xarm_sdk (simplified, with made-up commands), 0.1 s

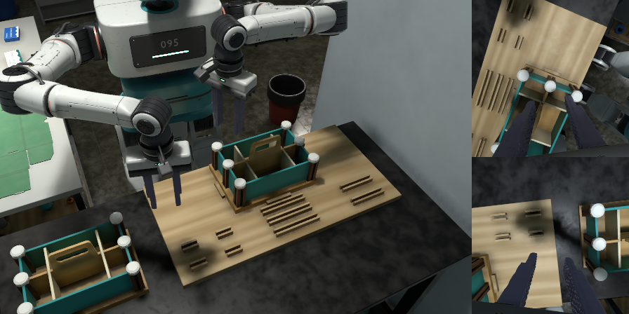R 517 -116 217, 0 0 -100, -17 -99 0, 44. L 377 86 279, 0 1 -100, -81 -58 0, 48. Base. Camera 1124 -184 986, -64 25 -72, 34 94 2
right.set_servo_cartesian([517.1, -116.4, 216.7, 179.9, -0.1, -9.5])
right.set_gripper_position(293)
left.set_servo_cartesian([376.9, 86.4, 278.7, -179.7, 0.2, -54.5])
left.set_gripper_position(316)
base.move(0.0, 0.0, 0.0)

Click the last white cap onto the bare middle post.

finish()
